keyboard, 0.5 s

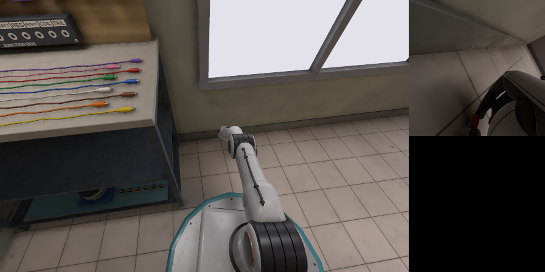R 292 1082 690, 18 95 -27, 87 -2 50, 8, tips 24 45 155, 25 86 156, 9 62 95, -14 59 84, -31 58 76. Base. Head 5 52. Camera 1088, 0 79 62, 100 0 0

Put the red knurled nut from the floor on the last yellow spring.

> f5 s2 x4 middle 0 0 -1
